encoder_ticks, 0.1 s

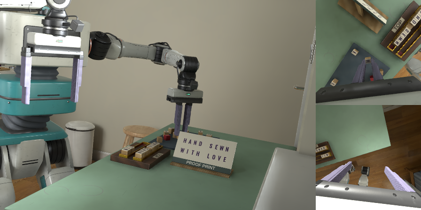R joints 110 37 -91 105 -71 96 -111, 417 -141 227, 0 0 -100, 0 -100 0, 128. L joints 60 85 -64 113 -94 87 6, 369 432 69, 0 0 -100, -35 -94 0, 21. Torso joints 302. Base. Camera 1331 -632 418, -71 68 -17, 68 73 11
3304,2469,1011,3244,1238,3145,786,128,2735,3020,1317,3329,981,3041,2120,21,302,0,0,2048

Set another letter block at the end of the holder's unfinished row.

3304,2469,1011,3245,1238,3145,786,128,2762,2998,1343,3365,995,3095,2117,0,302,0,0,2048
